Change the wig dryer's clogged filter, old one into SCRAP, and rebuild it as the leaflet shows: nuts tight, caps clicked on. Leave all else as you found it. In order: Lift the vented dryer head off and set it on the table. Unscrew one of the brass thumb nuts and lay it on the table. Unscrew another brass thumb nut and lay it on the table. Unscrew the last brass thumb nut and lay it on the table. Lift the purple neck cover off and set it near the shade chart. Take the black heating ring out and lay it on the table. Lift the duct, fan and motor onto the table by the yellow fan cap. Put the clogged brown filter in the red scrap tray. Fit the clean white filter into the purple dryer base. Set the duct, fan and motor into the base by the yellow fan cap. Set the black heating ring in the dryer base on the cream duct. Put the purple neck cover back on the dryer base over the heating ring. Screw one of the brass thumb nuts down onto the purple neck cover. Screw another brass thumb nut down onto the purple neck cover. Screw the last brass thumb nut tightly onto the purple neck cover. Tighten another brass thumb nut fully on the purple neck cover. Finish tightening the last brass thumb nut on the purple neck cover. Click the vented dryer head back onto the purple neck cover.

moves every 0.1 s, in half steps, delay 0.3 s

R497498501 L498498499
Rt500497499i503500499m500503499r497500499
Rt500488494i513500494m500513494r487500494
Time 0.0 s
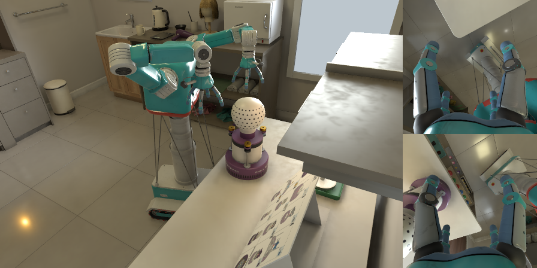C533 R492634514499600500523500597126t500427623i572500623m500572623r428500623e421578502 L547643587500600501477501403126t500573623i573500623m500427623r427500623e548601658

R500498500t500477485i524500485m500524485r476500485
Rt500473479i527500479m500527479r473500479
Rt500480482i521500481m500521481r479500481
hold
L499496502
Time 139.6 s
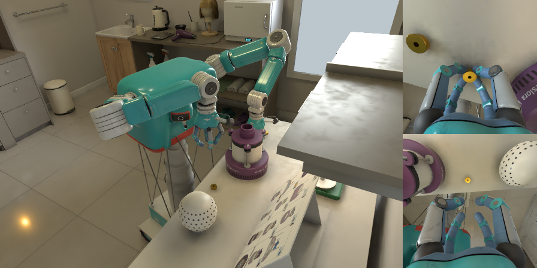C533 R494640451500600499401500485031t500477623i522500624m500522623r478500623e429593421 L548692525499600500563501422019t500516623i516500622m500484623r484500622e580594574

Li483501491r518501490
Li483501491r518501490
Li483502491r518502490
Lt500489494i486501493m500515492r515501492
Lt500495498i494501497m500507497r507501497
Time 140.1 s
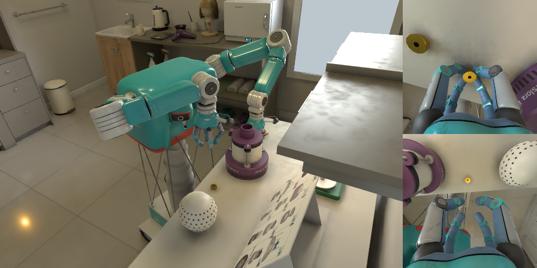C533 R494640451500600499401500485031t500477623i522500624m500522623r478500623e429593421 L548692525499600500563501422019t500516623i517500622m500484623r484500623e580594574

Lt500501500i501500500m500499500r499500500
L500482500t500502500i502500500m500498500r498500500
L499464502t500503500i503500500m500497500r497500500
L500444506500504500500t500503500i503500500m500497500r497500500
L504428512500510500500
L511414526500522500500t500502500m500497500r497500500
L518404542501534498500t500502500
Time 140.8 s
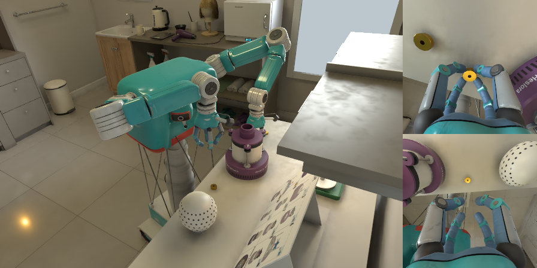C533 R494640451500600499401500485031t500477623i522500624m500522623r478500623e429593421 L548685526499600500562501422026t500519623i520500622m500480623r481500623e579590578

L522400552501542498500i501500501r498500500e484470601
L524400555500544500500e479480601
L519410549500540500500t500501500e482492590
L517418543500536500500i501500500e482498572
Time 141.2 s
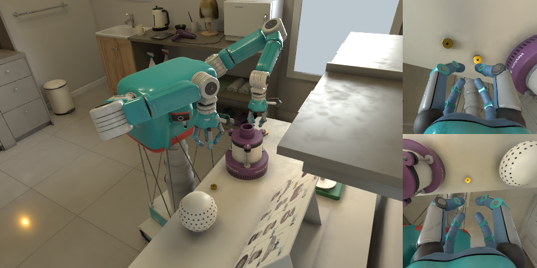C533 R494640451500600499401500485031t500477623i522500624m500522623r478500623e429593421 L552666533499600500543500410031t500522623i521500623m500478623r478500623e576583596

L515438534500528500500
L511458522501518498500
L504476510503510499500
hold
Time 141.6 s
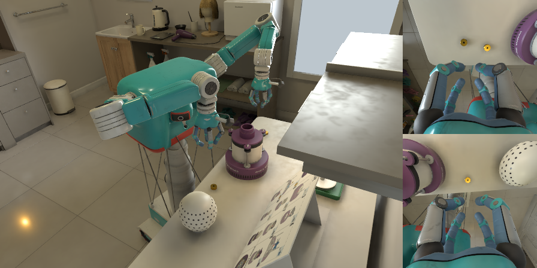C533 R494639451500600499401500485031t500477623i522500624m500522623r478500623e429593421 L556649543499600499518500402032t500523623i522500623m500478623r478500623e572582613

hold
hold
R519498518t500498500i503500499m500503500r497500500 L499498502
R542498536t500489500i511500499m500511500r489500500
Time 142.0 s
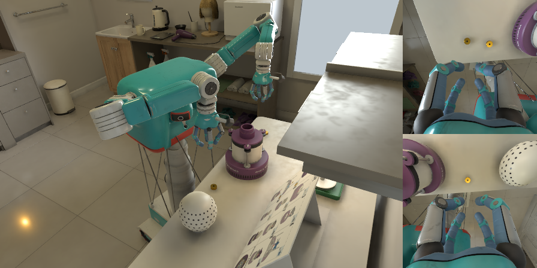C533 R494640451500600499401500485031t500477623i522500624m500522623r478500623e429593421 L557646544499600501513501401032t500523623i523500623m500478623r478500623e572582614

R567496554t500481500i519500500m500519500r481500501
R582496569t500482500i519500500m500518500r481500500
R592498577r487500500
R595498581
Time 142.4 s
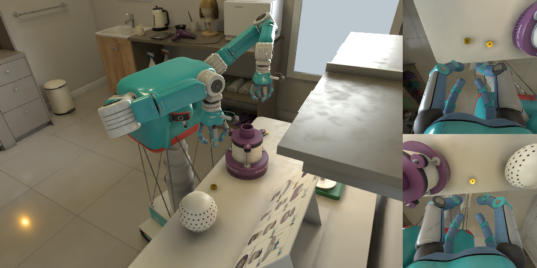C533 R503640458500600499401500485050t500467623i531500623m500531623r469500623e439593424 L557646544499600501514501401032t500523623i523500623m500478623r478500623e572582614

R590498577m500503500
R581498567i501500500
R561498552
R538496534
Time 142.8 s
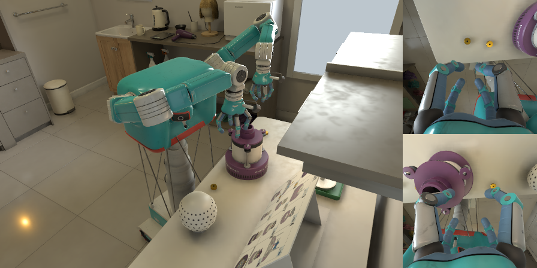C533 R523640475500600499401500485073t500456623i543500623m500543623r457500623e461592437 L557646544499600501514501401032t500523623i523500623m500478623r478500623e572582614

R517496516
R504498506
R499498502
hold
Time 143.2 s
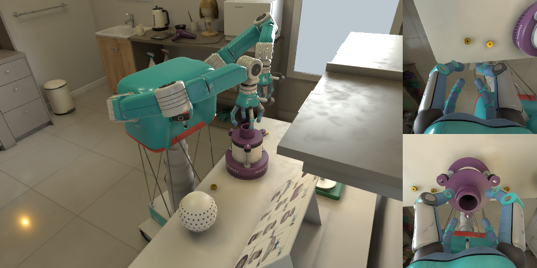C533 R532640483500600499401500485074t500456623i544500623m500543623r456500623e470593447 L557646544499600501514501401032t500523623i523500623m500478623r478500623e572582614

hold
hold
R498496499
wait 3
R499516502
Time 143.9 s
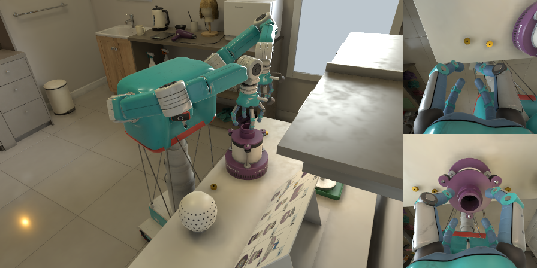C533 R533640483500600499401500485074t500456623i544500623m500543623r456500623e470593447 L557646544499600501514501401032t500523623i523500623m500478623r478500623e572582614

R499536502500502500500
R498542499
R498536499
R499528502
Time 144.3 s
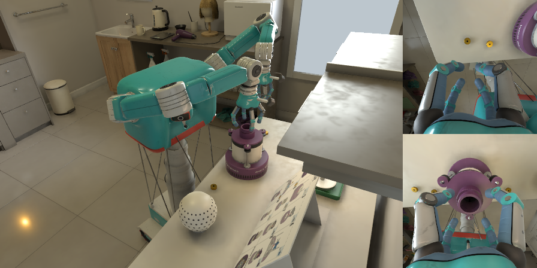C533 R533643483500600499401500485074t500456623i544500623m500543623r456500623e470595446 L557646544499600501514501401032t500523623i523500623m500478623r478500623e572582614

R499522502
R499510502
hold
hold
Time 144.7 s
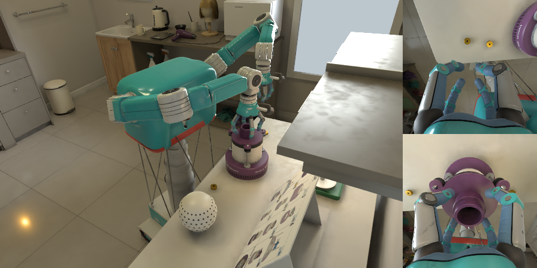C533 R533651483500600499401500485074t500456623i544500623m500543623r456500623e471598445 L557646544499600501514501401032t500523623i523500623m500478623r478500623e572582614

Rt500504500i496500500m500496500r504500500 Li499500500m500501500r501500500
R499496502t500505500i495500500m500495500r505500500 Lt500495498i492500497m500507497r507500497
Rt500505500i495500500m500495500r505500500 Lt500499500i499500500m500501500r501500500
Rt500505500i495500500m500495500r505500500 Lt500494498i491500497m500508497r508500497
Rt500505500i495500500m500495500r505500500 Lt500502501i502500501m500498501r497500501
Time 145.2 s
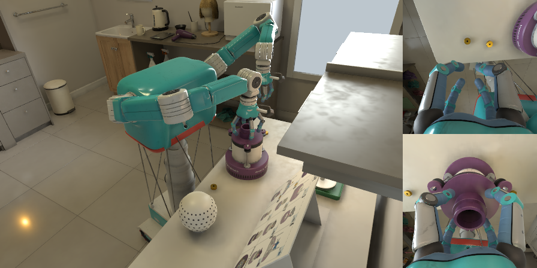C533 R533651483500600499401500485068t500459623i541500623m500541623r459500623e471598445 L557646544499600501514501401029t500522623i521500623m500479623r479500622e572582614

R497496501t500505500i495500500m500495500r505500500 Lt500501501
Rt500505500i495500500m500495500r505500500 Lr496500502
Rt500505500i495500500m500495500r505500500
Rt500500499i495500500m500500499r499500500
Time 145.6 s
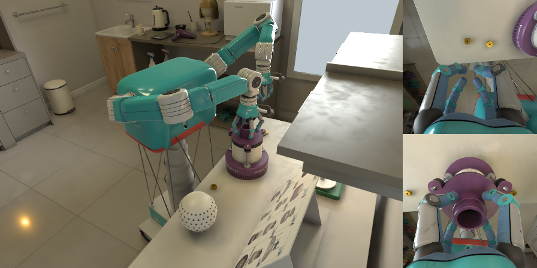C533 R532651483500600499401500485057t500465623i536500623m500536623r464500623e471598445 L557646544499600501514501401026t500520623i519500622m500481622r481500622e572582614

R500494500t500506498i491500498m500490497r509500498
R499474502t500513496i482500494m500480494r519500494
R496454500t500519494i475500490m500473490r528500490
R489450489r526500490
R481458473 L497498497
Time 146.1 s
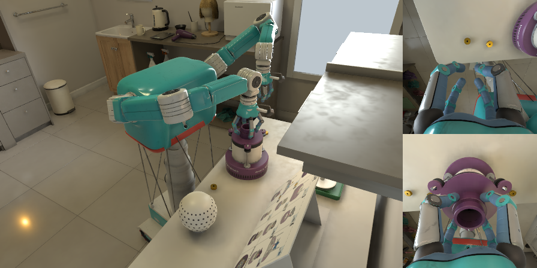C533 R533649483500600499401500485053t500467623i532500623m500534623r466500623e471597445 L557646544499600501514501401028t500521623i520500623m500479623r479500623e572582614

R465476452 L491498479
R452494431e443496447 L481498460
R440506412e428502437 L471496437
R433508403 L464496417
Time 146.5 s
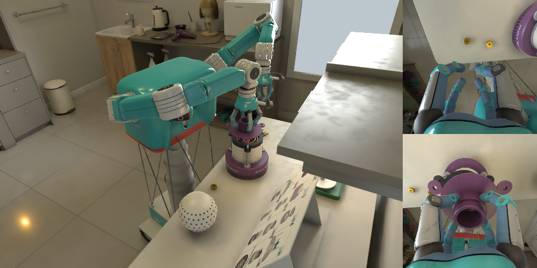C533 R529641477500600499401500486052t500468623i532500623m500533623r466500623e466594441 L556646542499600501514501401028t500521623i521500623m500479623r479500623e572581612

R430508399 L460498407
R430508399 L457498401e484476388
R431508402 L456496399497500501500e477480390
R430508401 L454496398e472490392
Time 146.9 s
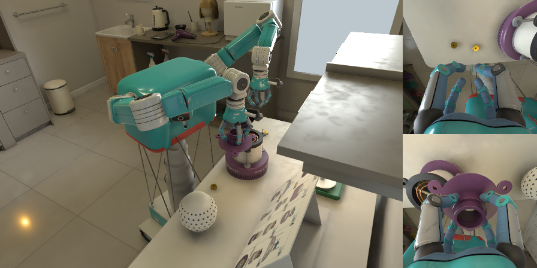C533 R515643456500600499401500486052t500468623i532500623m500533623r466500623e449595427 L549646525500600501514501401028t500521623i521500623m500479623r479500623e572576592

R430508399 L456496399
R430510399 L457496401
R430508399 L461496409
R430506401 L464498423
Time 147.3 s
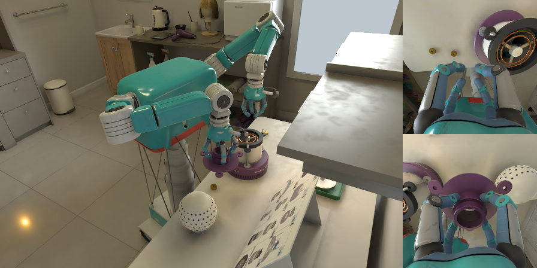C533 R500646434500600499401500485052t500468623i532500623m500533623r466500623e430599419 L540646503499600501514501401028t500521623i521500623m500479623r479500623e566574568

R431506402e433506495 L473498442
R430508401 L483496461
R431508404 L491496484
R431508404 L497498497
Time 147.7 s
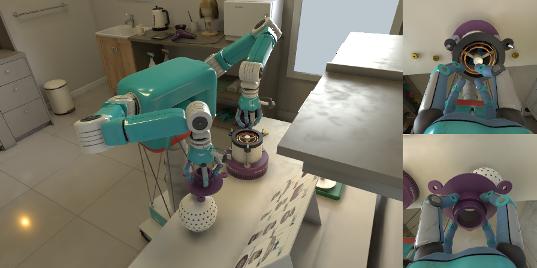C533 R486648412500600499401500485052t500468623i532500623m500533623r466500623e414601416 L533646485499600501514501401028t500521623i521500623m500479623r479500623e559576551

R435510410
R443514417
R451534429
R457558440
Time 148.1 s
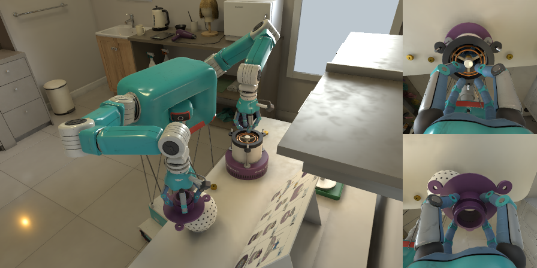C533 R472651391500600500401500485052t500468623i532500623m500533623r466500623e404604416 L532646483499600500514500401028t500521623i521500623m500479623r479500623e558577549

R462582448
R465596452m499475491
R472598461m499475491e500534496
R479592472m499475491
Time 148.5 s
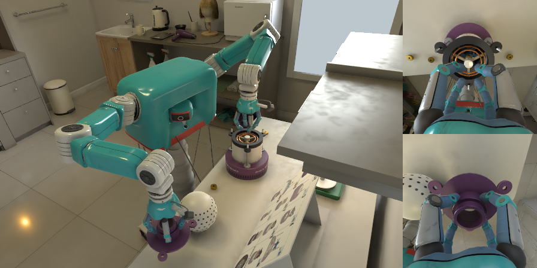C533 R462663376500600500401500485052t500468623i532500623m500533623r466500623e401610415 L532646483499600500514500401028t500521623i521500623m500479623r479500623e558577549

R488570487m499475491
R495546496498502499500m499475491
R498520499m499475491
R499504502m498475491
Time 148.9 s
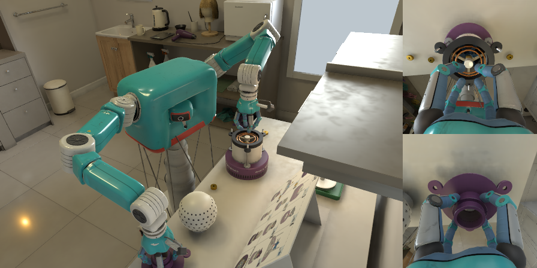C533 R458683370500600500401500485052t500468623i532500623m500533623r466500623e401617414 L532646483499600500514500401028t500521623i521500623m500479623r479500623e558577550

Rm498475491
Rm498475491
Rm498475491
Rm498475491
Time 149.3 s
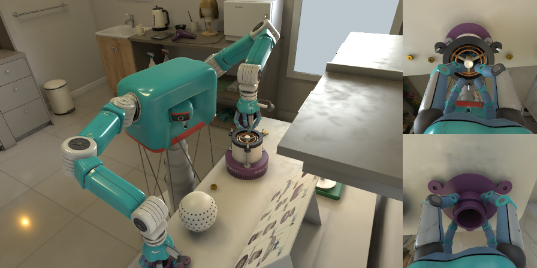C533 R458687370500600499401500486052t500468623i532500623m500533623r466500623e401618414 L532646483499600500514500401028t500521623i521500623m500479623r479500623e558577550

Rm498475491
R499494502m498475491
Rm498475491
Rm498475491
Rm498475491
Rm498475491
R499498502m498475491
R499502502m498475491
R499504502m498475491
R497504501m498475491
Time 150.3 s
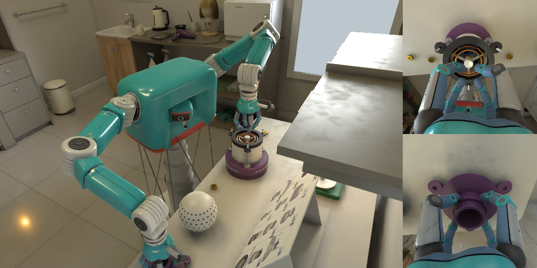C533 R458687370500600499401500486052t500468623i532500623m500533623r466500623e401618414 L532646483499600500514500401028t500521623i521500623m500479623r479500623e558577549

R497504501m498475491
R499504502m498475491
R500506500m498475491
R500506500m498475491
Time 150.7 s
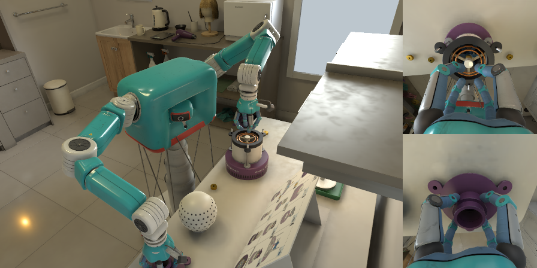C533 R458688370500600499401500486052t500468623i532500623m500533623r466500623e401619414 L532646483499600500514500401028t500521623i521500623m500479623r479500623e558577549

R499496502m498475491
Rm498475491
Rm498475491
Rm497475491
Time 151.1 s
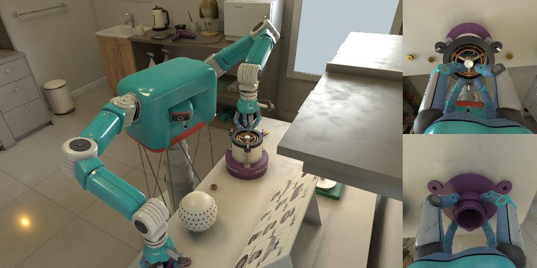C533 R458689370500600499401500486052t500468623i532500623m500533623r467500623e402619414 L532646483499600500514500401028t500521623i521500623m500479623r479500623e558577549

Rm497475491
Rm497475491
Rt500509497i487500496m499487496r514500496 L499508502
Rt500499500i499500500m500499500r501500500 L500526504
Rt500499500i501500500m500501500r499500500 L500538504
Rt500498500i503500500m500502500r498500500 L499540502
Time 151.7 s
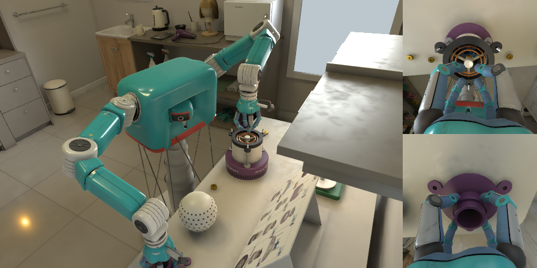C533 R458689370500600499401500486052t500468623i532500623m500533623r466500623e402619414 L532646483499600500514500401028t500521623i521500623m500479623r479500623e558577549

R497488501t500497500i503500500m500503500r497500500 L499532502
R499468502t500492500i508500500m500508500r493500500 L499524502
R501448503t500491500i509500500r492500500 L499516502
R500436504t500494500i507500500r494500500
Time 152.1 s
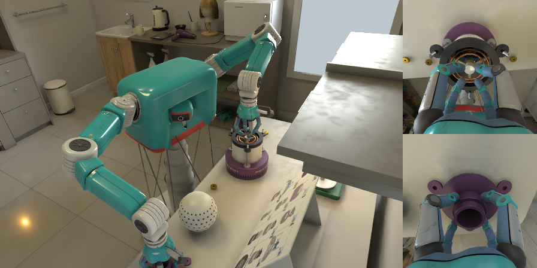C533 R458689370500600499401500486057t500465623i535500623m500536623r464500623e401619414 L532654483499600500514500401028t500521623i521500623m500479623r479500623e560581548

R505428519r497500500
R519420540t500499500
R530416559500498500500 Li501500501
R537420575
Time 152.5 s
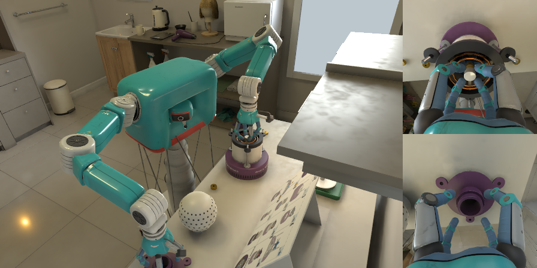C533 R458678370500600499401500486072t500457623i543500623m500543623r457500623e400614414 L532657483499600500514500401028t500521623i520500623m500479623r479500623e560582547

R538428582
R537440579 Li502500501
R540454583
R547466592e523476503
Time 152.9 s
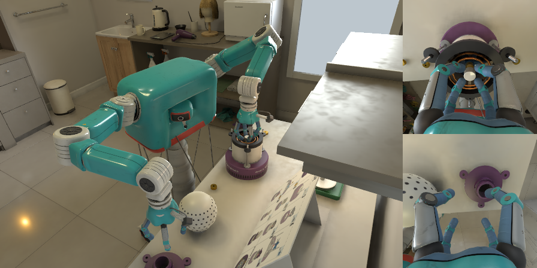C533 R465661384500600499401500485073t500456623i543500623m500543623r456500623e399607416 L532657483499600500514500401028t500521623i521500623m500479623r479500623e560582547

R551472600e532482500
R553474605e539482500
R550476602e545484501
R546476596
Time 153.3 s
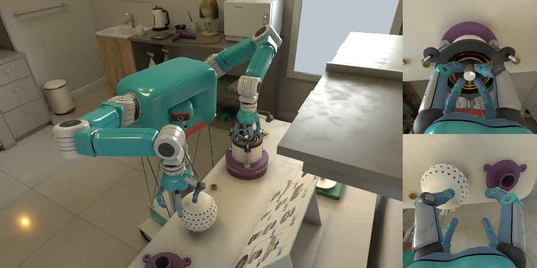C533 R474652403500600499401500485073t500456623i543500623m500543623r456500623e404603416 L532657483499600500514500401028t500521623i521500623m500479623r479500623e560582547

R538480578
R525486555 Li502500500
R515490534
hold
